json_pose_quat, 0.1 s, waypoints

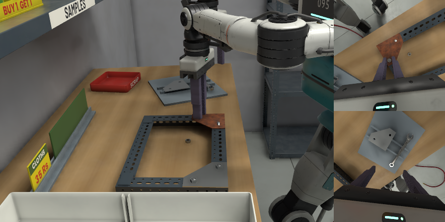R 347 -304 109, 0 0 -100, -89 -46 0, 102. L 443 -77 49, 0 0 -100, 60 80 0, 19. Base. Camera 677 832 478, -14 -90 -41, -98 19 -7
{"right": {"position": [0.347, -0.304, 0.109], "rotation": [0.000, 0.854, -0.520, 0.000], "gripper": 0.102}, "left": {"position": [0.443, -0.077, 0.049], "rotation": [0.001, 0.318, 0.948, 0.001], "gripper": 0.019}, "base": [0.000, 0.000, 0.000]}

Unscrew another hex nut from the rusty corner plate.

{"right": {"position": [0.347, -0.304, 0.110], "rotation": [-0.001, 0.856, -0.518, 0.000]}, "left": {"rotation": [-0.001, 0.631, 0.775, 0.001]}}
